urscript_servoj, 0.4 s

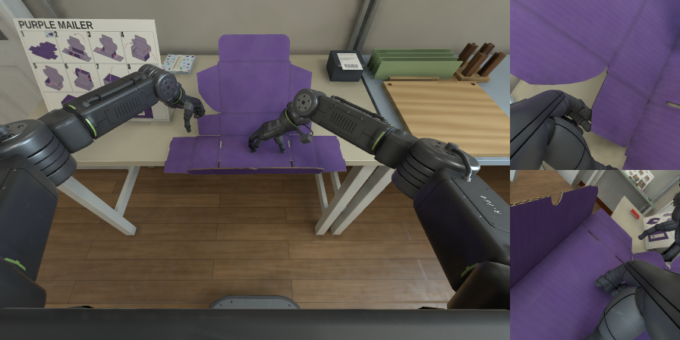R joints 65 23 -76 65 99 -59 -58, 571 -39 833, 1 1 -100, 5 100 1, 81, tips 13 -8 104, 17 87 105, 2 89 104, -11 90 102, -24 88 86. L joints 73 33 -83 63 76 -54 6, 657 196 864, -13 6 -99, -90 42 15, 53, tips 13 -5 105, 17 -71 106, 3 -71 105, -10 -72 102, -23 -73 92. Torso joints 715. Base. Head 0 55. Camera 124 0 1374, 56 0 -83, 0 -100 0
servoj([1.1293, 0.4020, -1.3332, 1.1300, 1.7218, -1.0255, -1.0081]) # right
rq_move(0) # right
set_thumb([0.013, -0.008, 0.104]) # right
set_index([0.017, 0.087, 0.105]) # right
set_middle([0.002, 0.089, 0.104]) # right
set_ring([-0.011, 0.090, 0.102]) # right
set_little([-0.024, 0.088, 0.086]) # right
servoj([1.2810, 0.5781, -1.4443, 1.0971, 1.3179, -0.9338, 0.1033]) # left
rq_move(86) # left
set_thumb([0.013, -0.005, 0.105]) # left
set_index([0.017, -0.071, 0.106]) # left
set_middle([0.003, -0.071, 0.105]) # left
set_ring([-0.010, -0.072, 0.102]) # left
set_little([-0.023, -0.073, 0.092]) # left
set_torso([0.715])
set_base([0.000, 0.000, 0.0000])
set_head([0.0029, 0.9684])

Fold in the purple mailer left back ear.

servoj([1.1284, 0.3937, -1.3420, 1.1145, 1.7172, -1.0341, -1.0103]) # right
rq_move(2) # right
set_thumb([0.012, -0.009, 0.104]) # right
set_middle([0.004, 0.089, 0.105]) # right
set_little([-0.023, 0.088, 0.086]) # right
servoj([1.3120, 0.7335, -1.5058, 1.4881, 1.1532, -0.9771, 0.4809]) # left
rq_move(167) # left
set_thumb([0.014, -0.029, 0.102]) # left
set_index([0.017, -0.058, 0.105]) # left
set_middle([0.003, -0.064, 0.104]) # left
set_ring([-0.010, -0.066, 0.102]) # left
set_little([-0.023, -0.067, 0.091]) # left
set_torso([0.713])
set_base([0.000, 0.000, -0.0003])
